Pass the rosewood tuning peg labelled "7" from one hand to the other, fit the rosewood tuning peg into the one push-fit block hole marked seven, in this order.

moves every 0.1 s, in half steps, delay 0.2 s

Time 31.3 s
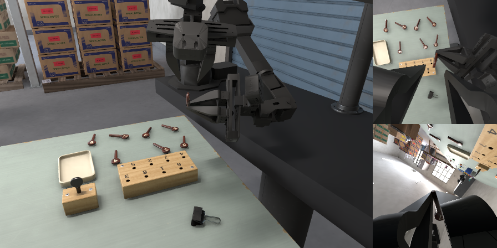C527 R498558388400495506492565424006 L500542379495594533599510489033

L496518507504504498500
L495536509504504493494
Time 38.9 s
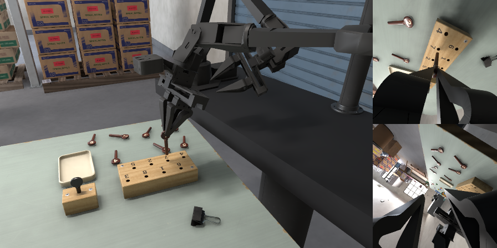C527 R516557419409540489538570440034 L487572376465592482541498409005

L497486503502498504500
L497486503502494504500
L499488504502490504500
L499492504501486506500
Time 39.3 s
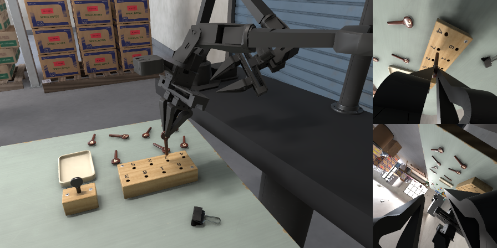C527 R516557419409540489538570440034 L487572376464592482542498409005

L498490506502486507500
L496490507502488507500
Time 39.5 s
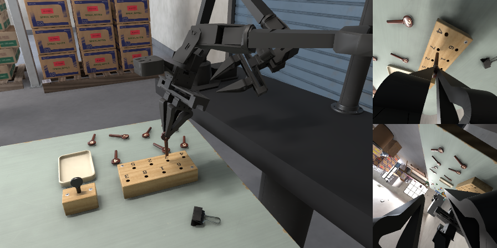C527 R516557419409540489538570440034 L487572376465592481543498410005

L495488506502492504500
L495486506502494504500
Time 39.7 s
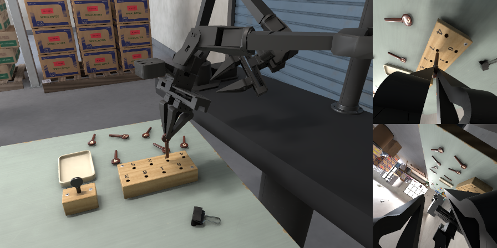C527 R516557419409540489538570440034 L488573376465592479548498412005

hold
hold
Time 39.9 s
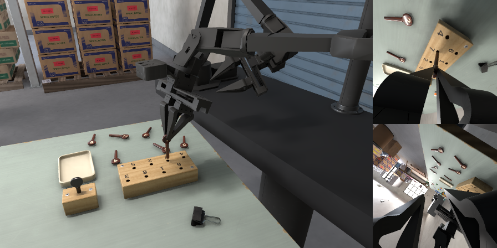C527 R516557419409540489538570440034 L488574376466591479550499414005

hold
hold
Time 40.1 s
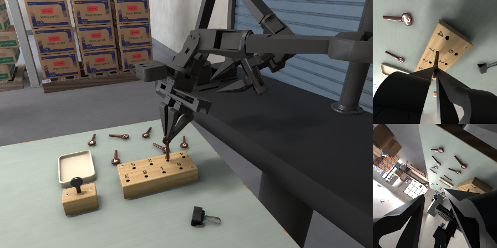C527 R516557419409540489538570440034 L488574376466592478552498414005

L493484505
L492488506
L492492506
L493496505
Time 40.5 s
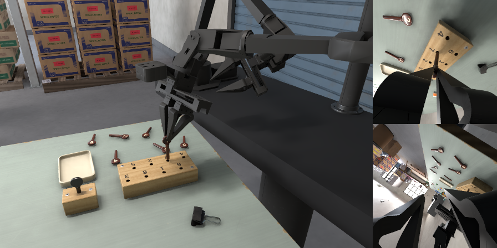C527 R516557419409540489538570440034 L488575376467592478552498415005

L493498505
L497504503
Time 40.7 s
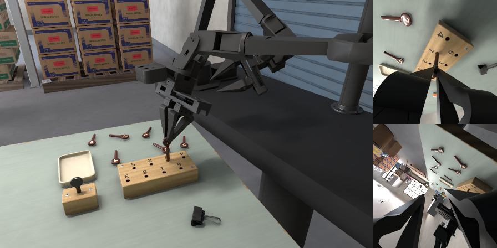C527 R516557419409541489538570440034 L488576376467592478552498415005

L497510503
L502520501
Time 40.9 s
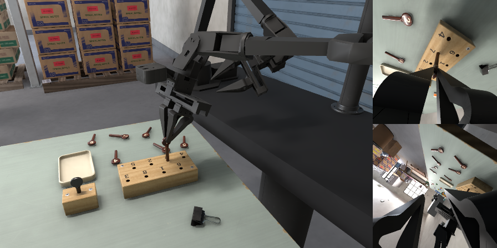C527 R516557419409541489538570440034 L487576376465591478551499414005

L507530501503496497500
L511536499
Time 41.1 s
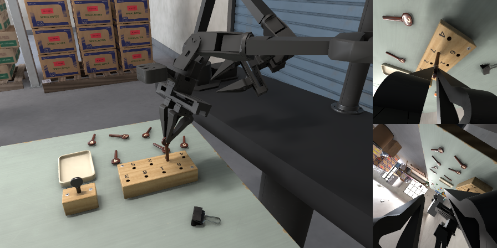C527 R516557419409541489538570440034 L487576376464591478551499414005

L513536497501496493500
hold
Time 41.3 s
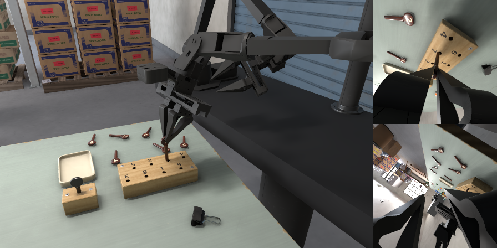C527 R516557419409541489538570440034 L487576377463591479551500414005

hold
hold
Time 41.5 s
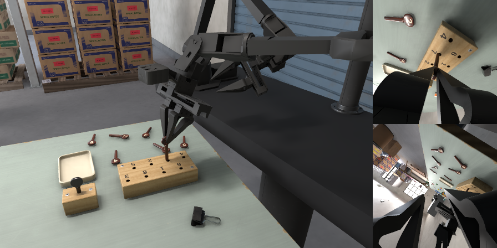C527 R516557419409541489538570440034 L487576377463591479551501414006

L505514497501498496500
L497484503503500503500
L495460503504500508500
L497446503505498509500
L500434500507494514500
L504422498513486521500
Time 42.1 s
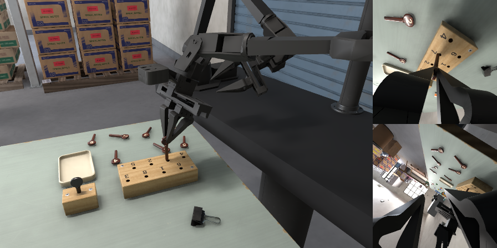C527 R516557419409541489538570440034 L488576377463591479551501414006

L503424497515486523500
L501440498513488519500
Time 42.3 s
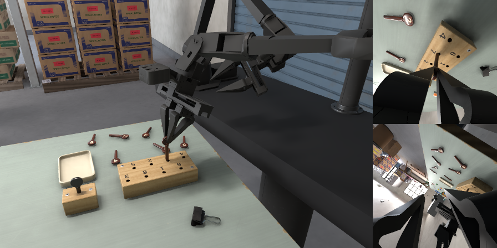C527 R516557419409541489538570440034 L488575376463590478553501415006

L498464499507496511500
L496480502502500504500
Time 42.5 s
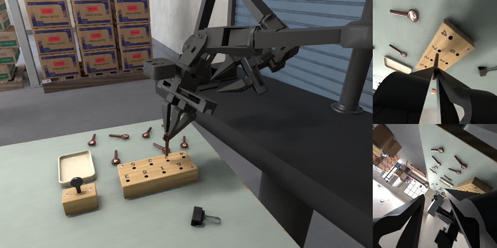C527 R516557419409541489538570440034 L489572376460589479557507418005

L492482504502504501500
hold
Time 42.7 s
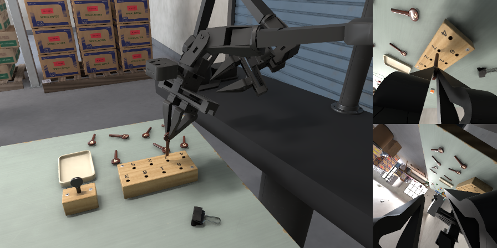C527 R516557419409541489538570440034 L489573375459589479559508419005

L491482505502502501500
hold
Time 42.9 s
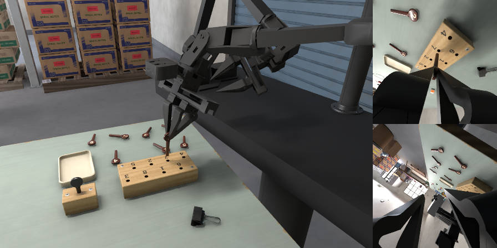C527 R516557419409541489538570440034 L489573376460589480557507419005

hold
hold
